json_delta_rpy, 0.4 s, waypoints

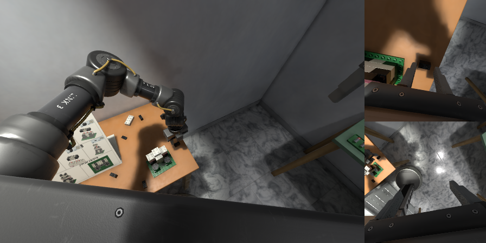R 371 -351 521, 0 0 -100, 18 -98 0, 110. L 452 72 51, -1 0 -100, 59 -80 -1, 40. Camera 120 7 739, 55 6 -83, 10 -99 0

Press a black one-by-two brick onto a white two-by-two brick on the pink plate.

{"right": {"position": {"x": -0.1, "y": 0.3, "z": 0.0}, "rotation": {"roll": 0.0, "pitch": 0.0, "yaw": -0.1}}, "left": {"position": {"x": -0.2, "y": -0.6, "z": -5.5}, "rotation": {"roll": -0.2, "pitch": -0.4, "yaw": -0.4}}}
